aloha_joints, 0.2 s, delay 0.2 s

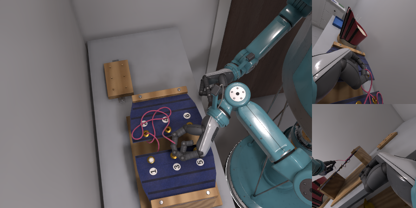R joints -23 27 -18 99 7 28 96, 351 -157 813, 45 89 0, 89 -45 1, 0, tips 21 44 80, 18 47 124, 6 44 74. L joints 39 -2 -68 88 135 101 -5, 540 16 925, 96 -18 -22, -13 -97 21, 0, tips 15 -40 105, 20 -48 107, 7 -45 62. Torso joints 303. Base. Camera 636 326 1674, -11 -51 -85, -97 25 -3
[0.674, -0.029, -1.191, 1.531, 2.351, 1.762, -0.091, 0.00, 0.015, -0.040, 0.105, 0.020, -0.048, 0.107, 0.007, -0.045, 0.062, -0.398, 0.465, -0.315, 1.734, 0.126, 0.489, 1.669, 0.00, 0.021, 0.044, 0.080, 0.018, 0.047, 0.124, 0.006, 0.044, 0.074, 0.303, 0.000, 0.000, 0.000]

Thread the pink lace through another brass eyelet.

[0.673, -0.033, -1.199, 1.502, 2.360, 1.749, -0.018, 0.00, 0.020, -0.055, 0.097, 0.023, -0.034, 0.096, 0.007, -0.045, 0.063, -0.397, 0.465, -0.316, 1.732, 0.126, 0.490, 1.669, 0.00, 0.021, 0.044, 0.080, 0.018, 0.048, 0.125, 0.007, 0.043, 0.074, 0.303, 0.000, 0.000, 0.000]
